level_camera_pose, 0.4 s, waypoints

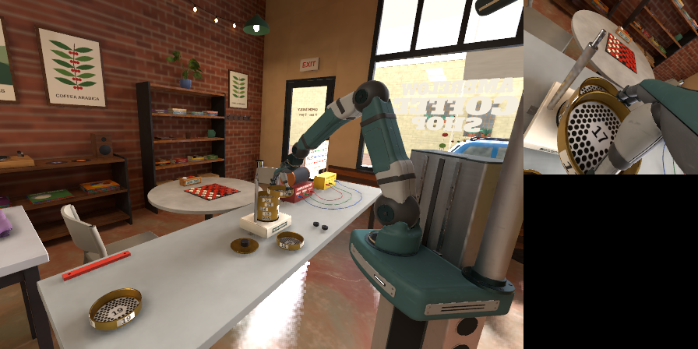R 101 321 1082, 0 100 -1, -52 0 86, 96, tips 16 -26 116, 22 111 121, 4 109 125. Base. Camera 550, 1 22 97, 100 -4 0
R525580521500600499448500586096t500500500i500500500m500500500 B500500500

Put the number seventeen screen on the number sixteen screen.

R512580537500600500446500584096t497511504i498474506m501480502
